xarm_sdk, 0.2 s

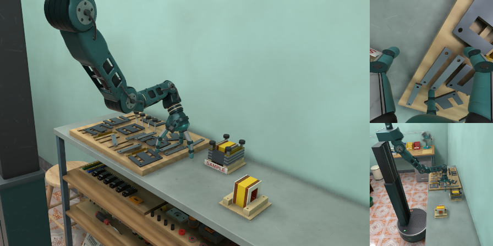R 518 68 42, 0 0 -100, -13 99 0, 144, tips 0 -80 152, 69 40 152, -69 40 152. Base. Camera -315 -943 665, 61 71 -36, 77 -64 5
arm.set_servo_cartesian([518.2, 68.5, 42.1, -179.8, 0.1, -172.7])
arm.set_gripper_position(828)
arm.move_thumb(0.0, -80.4, 152.3)
arm.move_index(69.4, 40.1, 152.3)
arm.move_middle(-69.4, 40.1, 152.3)
base.move(0.0, 0.0, 0.0)

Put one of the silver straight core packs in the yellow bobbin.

arm.set_servo_cartesian([518.0, 68.5, 42.1, -179.8, 0.1, -172.7])
arm.set_gripper_position(787)
arm.move_thumb(0.0, -79.9, 152.1)
arm.move_index(64.4, 37.1, 152.3)
arm.move_middle(-64.4, 37.1, 152.3)
